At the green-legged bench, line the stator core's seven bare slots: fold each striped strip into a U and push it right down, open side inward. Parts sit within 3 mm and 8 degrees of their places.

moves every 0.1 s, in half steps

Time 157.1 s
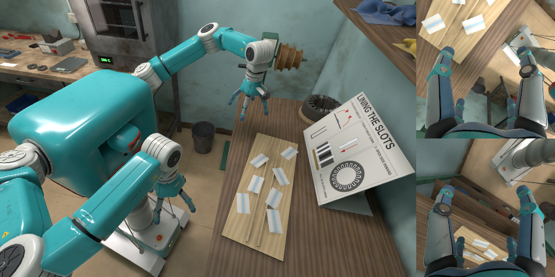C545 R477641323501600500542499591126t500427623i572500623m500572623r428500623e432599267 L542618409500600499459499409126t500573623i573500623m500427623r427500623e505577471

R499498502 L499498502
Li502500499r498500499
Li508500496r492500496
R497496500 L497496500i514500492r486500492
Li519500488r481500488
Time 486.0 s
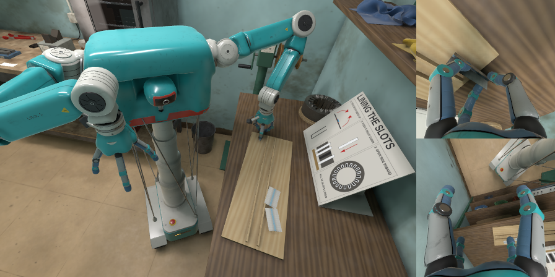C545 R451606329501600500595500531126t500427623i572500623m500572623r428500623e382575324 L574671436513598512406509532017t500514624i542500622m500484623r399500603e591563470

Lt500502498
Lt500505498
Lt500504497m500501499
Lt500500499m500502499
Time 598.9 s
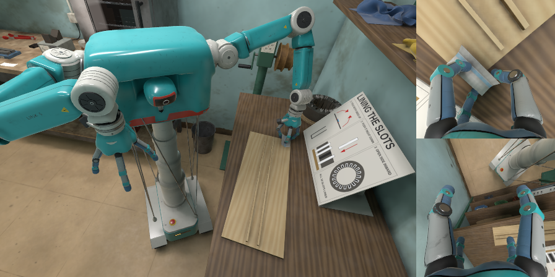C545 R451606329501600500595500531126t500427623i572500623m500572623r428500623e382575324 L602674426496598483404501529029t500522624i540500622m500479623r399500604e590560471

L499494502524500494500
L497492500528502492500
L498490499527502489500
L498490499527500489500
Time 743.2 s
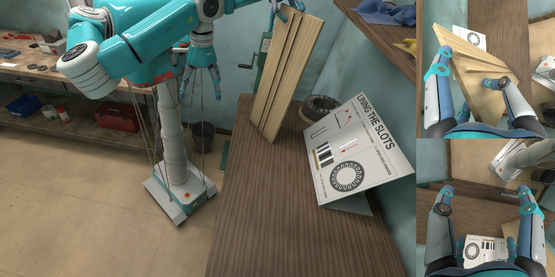C545 R497582385501600500572500569126t500427623i572500623m500572623r428500623e438555352 L569551447527577442409500458007t500500619i575500622m500479622r415500617e581538538

Lt500504500m500497500
hold
hold
Lt500507502i506500497r497500498
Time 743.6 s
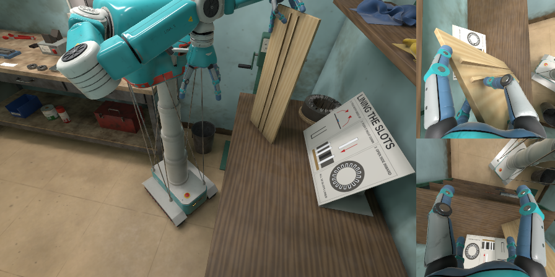C545 R497582385501600500572500569126t500427623i572500623m500572623r428500623e438555352 L569551446527577442409500458014t500504619i576500622m500477622r415500617e581538538

Lt500512503i511500494m500501500r494500495
Lt500512504i512500493m500503501
Lt500509503i513500492m500504501
Li511500493r496500497
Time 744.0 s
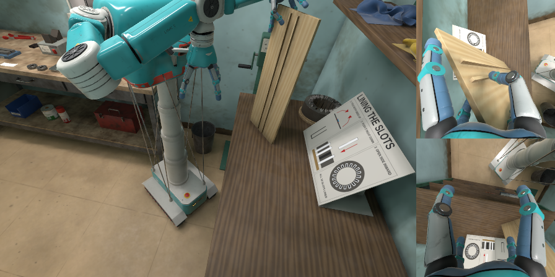C545 R497582385501600500572500569126t500427623i572500623m500572623r428500623e438555352 L569551446527577442409500458025t500517623i591500613m500479623r412500615e581538538

Lm500503500r495500496
Lt500501500r494500495
Li502500498m500503500r495500496
Lr495500495
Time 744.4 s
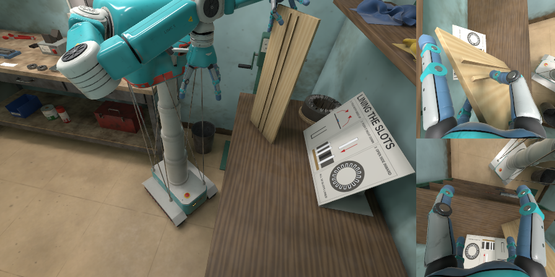C545 R497582385501600500572500569126t500427623i572500623m500572623r428500623e438555352 L569551446527577442409500458025t500519623i594500611m500480624r408500612e581538538

Lm500503499r495500495
Lr495500496
Lr498500498
Lr498500498
L500500500r498500497
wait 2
Lr497500496
Lr497500496
L497498503m500501499r497500496
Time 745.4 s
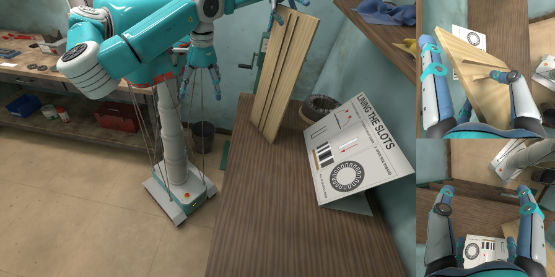C545 R497582385501600500572500569126t500427623i572500623m500572623r428500623e438555352 L569551446527577442409500458024t500519623i594500611m500481623r406500611e581538538

L494498511498502499500r497500495
L492500516498504499500r496500495
L492500519m500499500r495500494
L492498516497502500500i503500497m500499501r497500497
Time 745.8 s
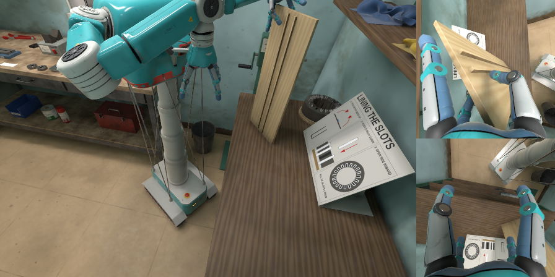C545 R497582385501600500572500569126t500427623i572500623m500572623r428500623e438555352 L568552449527577441409500459023t500519623i594500611m500482622r406500610e580538542

L494498511497502500500r498500498e491492521
L496498507
Li502500498r498500498
Lr498500498
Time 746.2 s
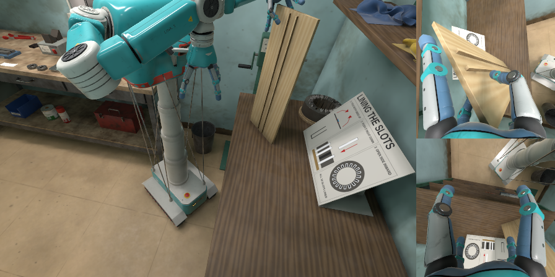C545 R497582385501600500572500569126t500427623i572500623m500572623r428500623e438555352 L567552450526576440408500460025t500519623i594500611m500481623r406500611e578537545

hold
Li502500498r498500498
Lr498500498
Lr498500498
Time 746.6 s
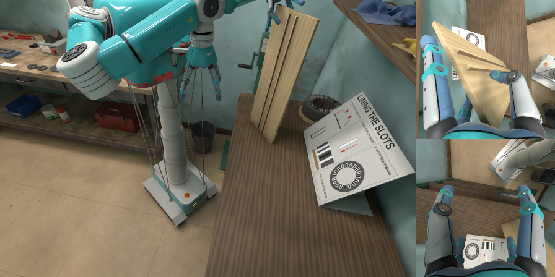C545 R497582385501600500572500569126t500427623i572500623m500572623r428500623e438555352 L567552450526576440408500460025t500519623i593500612m500481623r408500612e578537545

Li502500498r498500498
Lt500496500i504500497m500505500r496500496
Lt500495500
Lt500495500m500505500
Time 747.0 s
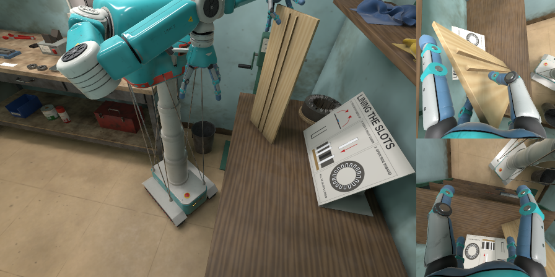C545 R497582385501600500572500569126t500427623i572500623m500572623r428500623e438555352 L567552450526576440408500460017t500515623i594500611m500484624r408500612e578537545

Lt500495500m500501500
Lt500495500
Lt500495500
Lt500495500
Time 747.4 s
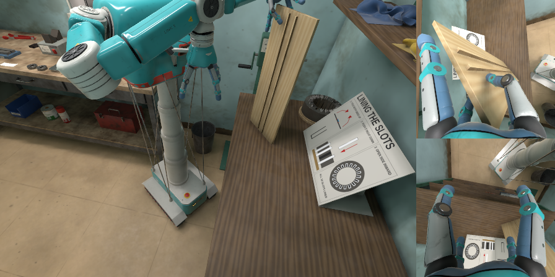C545 R497582385501600500572500569126t500427623i572500623m500572623r428500623e438555352 L567552450526576440408500460011t500509623i595500610m500485624r408500612e578537545

Lt500495500
Lt500495500
Lt500495497i501500499m500510496r496500497
Lt500486490i499500501m500525486r499500499
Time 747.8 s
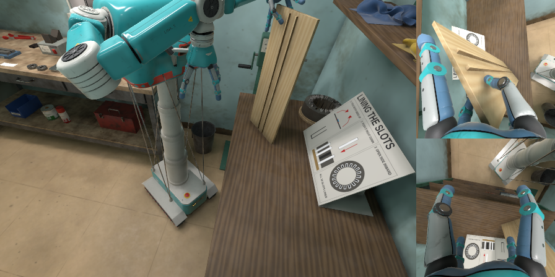C545 R497582385501600500572500569126t500427623i572500623m500572623r428500623e438555352 L567552450526576440408500460007t500505623i595500610m500485624r407500612e578537545

Lt500479482i496500503m500535473r502500501
Lt500476480i494500504m500535471r505500504
Li494500504m500535471r505500504
Li494500504r505500504
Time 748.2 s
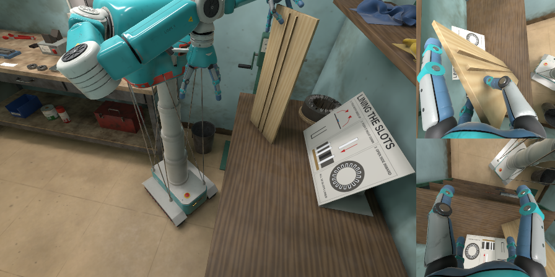C545 R498582385501600500572500569126t500427623i572500623m500572623r428500623e438555352 L568552450526576440408500460003t500504622i588500615m500487623r411500614e578537545

Li494500504r506500504
Li494500503r506500504
Li494500503r505500503
Li494500503r504500503
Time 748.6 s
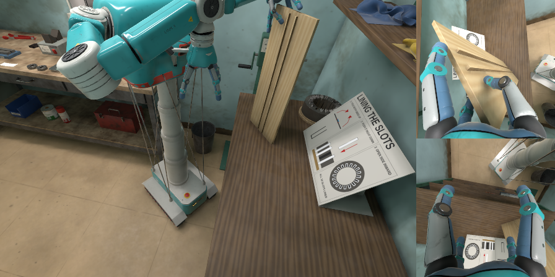C545 R498582385501600500572500569126t500427623i572500623m500572623r428500623e438555352 L568552450526576440408500460003t500504622i581500619m500487623r417500619e578537545

hold
Li496500502
Li497500502r498500499
hold
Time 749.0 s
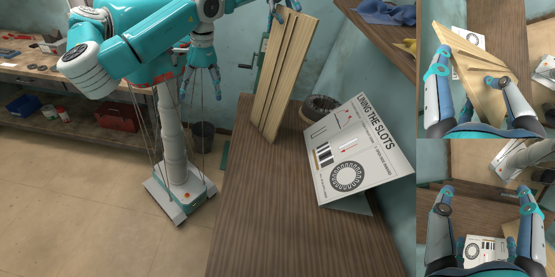C545 R498582385501600500572500569126t500427623i572500623m500572623r428500623e438555352 L568552450526576440408500460003t500504622i577500621m500487623r418500619e578537545

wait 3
L497494503
hold
hold
L497492503
hold
L496490502
L496488502
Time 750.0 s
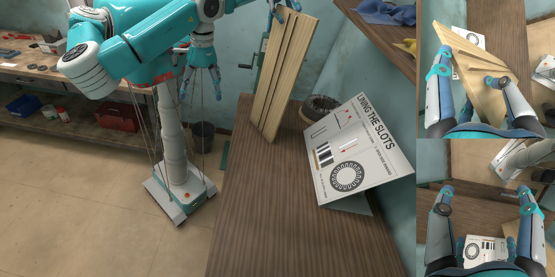C545 R498582385500600500572500569126t500427623i572500623m500572623r428500623e438555352 L568552450526576440408500460003t500504622i576500622m500487623r416500618e579537545

L496488502
L496488505
L496486505
L497486503
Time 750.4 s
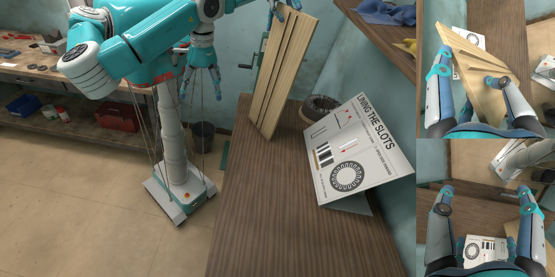C545 R498582384500600500572500569126t500427623i572500623m500572623r428500623e438555352 L567551450526576440408500460003t500504622i576500622m500487623r416500618e578536545

L497486503
L497482503
L497482503
L496484502
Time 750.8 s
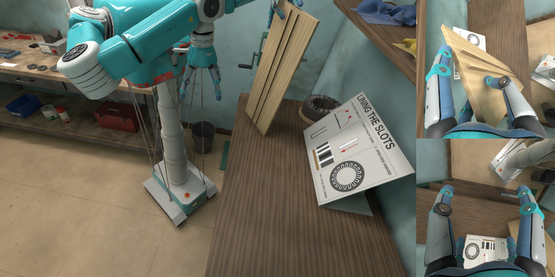C545 R498582385500600500572500569126t500427623i572500623m500572623r428500623e438555352 L568548450526576440408500460003t500504622i576500622m500487623r415500618e579536544

L496486502
L496488502
L497488503
L497488503
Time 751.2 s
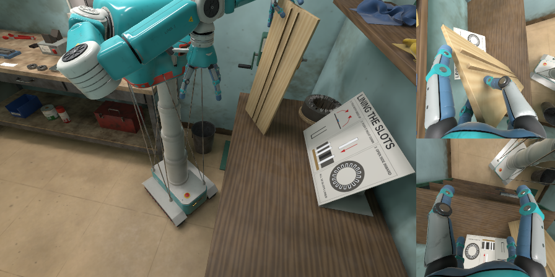C545 R498582384500600500572500569126t500427623i572500623m500572623r428500623e438555352 L567547450526576441408500460003t500504622i576500622m500487623r415500617e579535543

hold
hold
hold
hold
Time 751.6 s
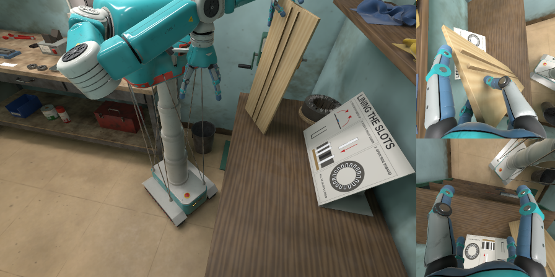C545 R498582385500600500572500569126t500427623i572500623m500572623r428500623e438555352 L567546450526576441408500460003t500504622i576500622m500487623r415500617e579535543

L498492506
L499488507
L501486511501498498500
L503484513
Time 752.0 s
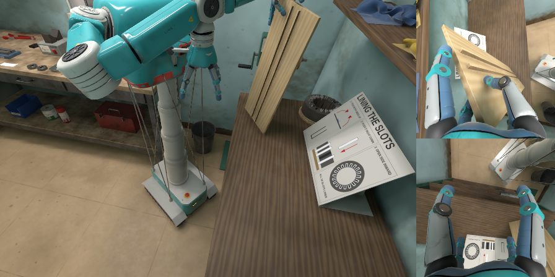C545 R498582385500600500572500569126t500427623i572500623m500572623r428500623e438555352 L568545451526576441409500460003t500504622i576500622m500487623r415500617e578535544

L506482515502496501500t500478482i499500500m500535470
L507480519503496503500
L506478524503494500500
L508478528503492500500
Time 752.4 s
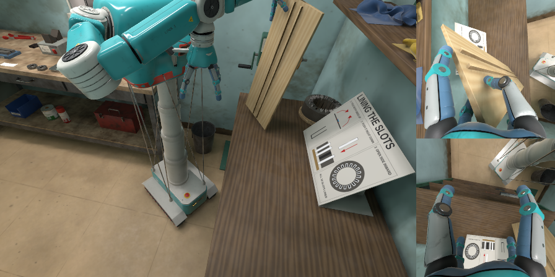C545 R498582385500600500572500569126t500427623i572500623m500572623r428500623e438555352 L570543455527578444410500457003t500504622i575500622m500488623r415500618e577534546

L510478532502490501500
L513478534503490503500
L514480540504488501500
L514482543504486501500
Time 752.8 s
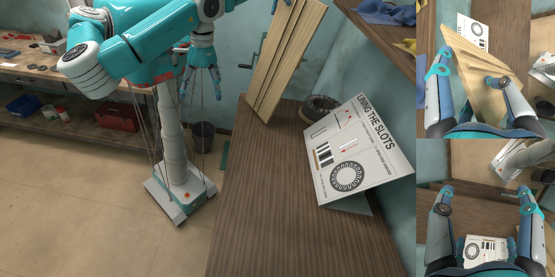C545 R498582385500600500572500569126t500427623i572500623m500572623r428500623e438555352 L573540462530580448413500450003t500504622i575500622m500488623r415500618e575532550

L513484544503484503500
L514486546503484503500
L514488546503484500500
L513490544504482498500
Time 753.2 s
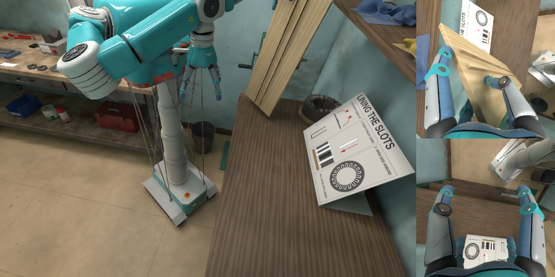C545 R498582385500600500572500569126t500427623i572500623m500572623r428500623e438555352 L577538471535582454420500440003t500504622i575500622m500488623r416500618e570530557

L512490541504482498500
L511490540503482500500
L512492541503482500500
L511492543503482500500
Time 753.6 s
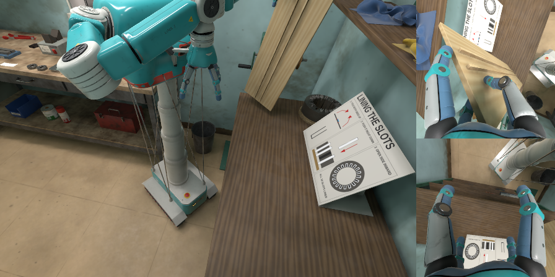C545 R498582385500600500572500569126t500427623i572500623m500572623r428500623e438555352 L581537480541583461429502430003t500504622i575500622m500488623r416500618e566529563

L510492542503484500500
L510490542503484500500
L510492542504482498500
L511492543504482498500
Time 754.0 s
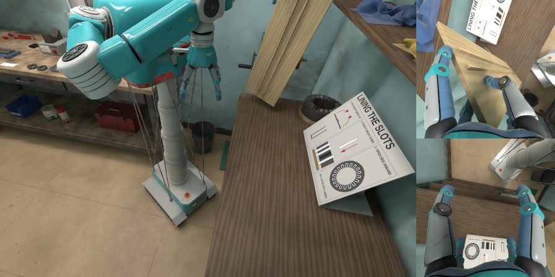C545 R498582385500600500572500569126t500427623i572500623m500572623r428500623e438555352 L584537489545583468438504421003t500504622i575500622m500488623r416500618e561527569

L511494546503482500500
L511492546503482500500
L510492547503484500500
L511494546503484500500
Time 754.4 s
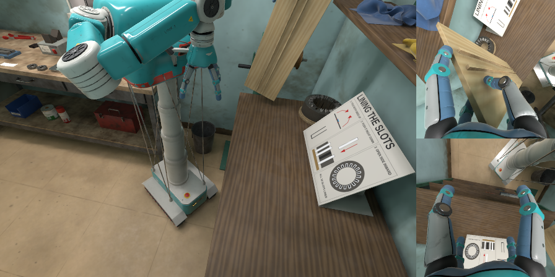C545 R498582385500600500572500569126t500427623i572500623m500572623r428500623e438555352 L587537498549584476449505414003t500504622i575500622m500488623r416500618e554526575

L511494546503484500500
L511496546503486500500
L510496547503486500500
L509496546502486501500
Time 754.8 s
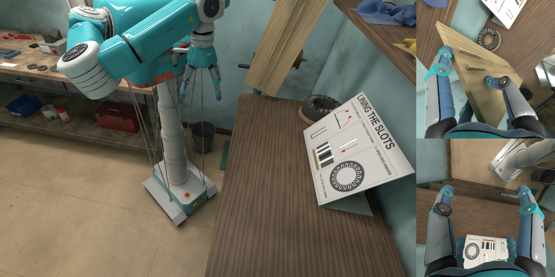C545 R498582385500600500572500569126t500427623i572500623m500572623r428500623e438555352 L590537508551585483459507409003t500504622i575500622m500487623r416500618e545524580

L509496546502486501500e470500517
L510498547503486500500e470500517
L511498546501486498500e470500517
L510496545501486498500
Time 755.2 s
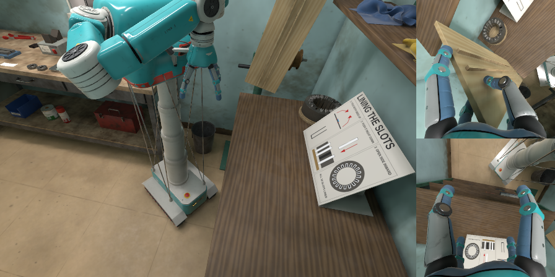C545 R498582385501600500572500569126t500427623i572500623m500572623r428500623e438555352 L593538518552585489468507405003t500504622i575500622m500487623r416500618e539524583

L508496543503488500500
L506498539503490500500
L507498535500490500500
L506498531500492500500
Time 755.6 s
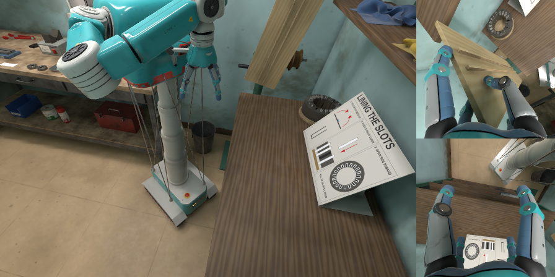C545 R498582385500600500572500569126t500427623i572500623m500572623r428500623e438555352 L596539527552585494476508403003t500504622i575500622m500487623r416500618e533524586

L504498527503494500500
L504496524501494498500t500478483m500536469
L502496520500494500500
L500496516500496500500
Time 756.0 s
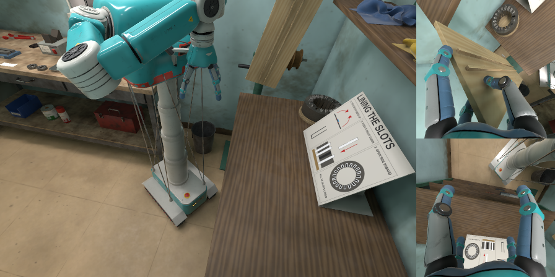C545 R498582385500600500572500569126t500427623i572500623m500572623r428500623e438555352 L597539532552585497480508402003t500504622i575500622m500488623r416500618e530524587

L500494513
L500494510501498498500
L498494506
hold
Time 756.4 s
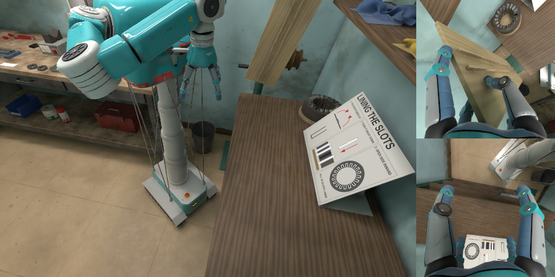C545 R498582385500600500572500569126t500427623i572500623m500572623r428500623e438555352 L598540534552585498482509402003t500504622i575500622m500488623r416500618e529524587

hold
hold
hold
L496494499
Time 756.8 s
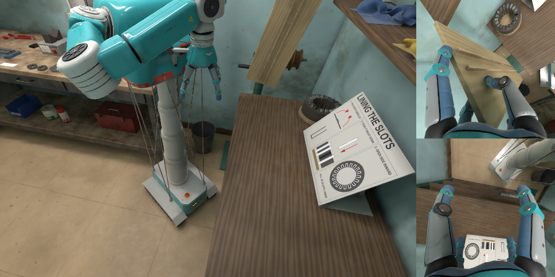C545 R498582385500600500572500569126t500427623i572500623m500572623r428500623e438555352 L598540534552585498482509402003t500504622i575500622m500488623r416500618e529524587

hold
L496494499
hold
L497494500
